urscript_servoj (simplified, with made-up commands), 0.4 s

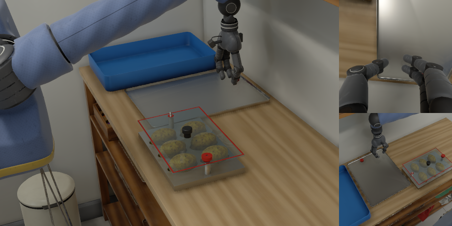R joints 113 5 -120 81 -66 26 72, 844 91 104, 0 0 -100, -7 100 0, 35, tips 0 -29 177, 15 28 178, -15 28 178. Torso joints 611. Base. Camera 68 -1606 958, 27 84 -47, 94 -33 -6
servoj([1.9658, 0.0788, -2.0916, 1.4131, -1.1502, 0.4577, 1.2553])
rq_move(197)
set_thumb([0.000, -0.029, 0.177])
set_index([0.015, 0.028, 0.178])
set_middle([-0.015, 0.028, 0.178])
set_torso([0.611])
set_base([0.000, 0.000, 0.0000])

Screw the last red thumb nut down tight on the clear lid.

servoj([1.9230, -0.1275, -2.1769, 1.1107, -1.1171, 0.5783, 0.9888])
rq_move(196)
set_thumb([0.000, -0.030, 0.177])
set_index([0.015, 0.028, 0.179])
set_torso([0.612])
set_base([0.000, 0.000, 0.0002])
